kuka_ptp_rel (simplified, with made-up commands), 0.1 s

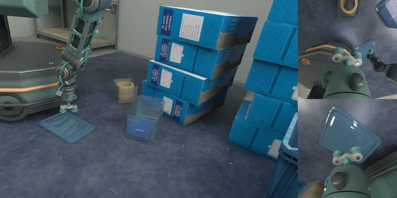R joints 85 32 12 118 12 32 62, 260 -321 92, -1 -1 -100, -100 -2 1, 40. L joints 116 -8 67 107 57 -17 25, 382 -68 390, 0 0 -100, 0 -100 0, 40. Torso joints 134. Camera 377 -1172 591, 26 86 -45, 97 -23 11

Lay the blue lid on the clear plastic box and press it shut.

R: PTP_REL {A1 -2.48, A2 -0.60, A3 0.51, A4 -2.35, A5 -0.91, A6 -0.13, A7 -0.27}
